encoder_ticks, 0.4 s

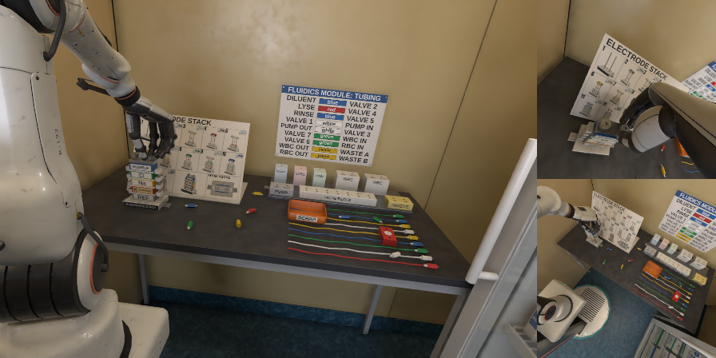R joints -19 0 111 -45 49 42, 609 123 185, 0 0 -100, 95 -30 0, 15, tips 22 49 176, 30 84 178, 5 86 178, -18 80 173, -39 82 155. Torso joints 463. Base. Camera -233 -301 500, 92 4 -39, 8 -99 9
1833,2052,3306,1539,2610,2527,15,22,49,176,30,84,178,5,86,178,-18,80,173,-39,82,155,463,0,0,2048

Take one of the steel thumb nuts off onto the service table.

1886,2030,3331,1736,2499,2246,0,22,63,172,30,77,176,6,79,176,-18,80,173,-39,82,155,463,0,0,2048
